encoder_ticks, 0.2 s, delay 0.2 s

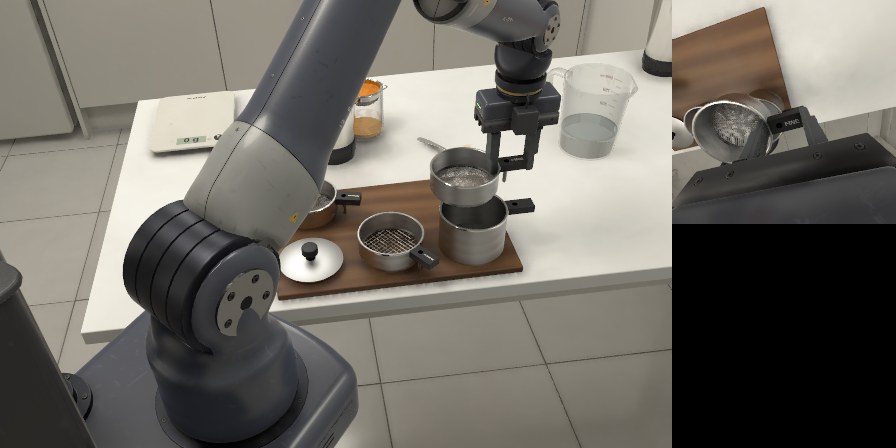R joints 10 56 64 0 60 -50, 613 -96 149, 0 0 -100, 65 -76 0, 45. Torso joints 539. Base. Camera -249 -374 769, 63 45 -64, 54 -84 -6
2160,2680,2778,2048,2734,1478,45,539,0,0,2048

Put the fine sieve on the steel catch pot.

2192,2668,2806,2045,2720,1475,35,539,0,0,2048
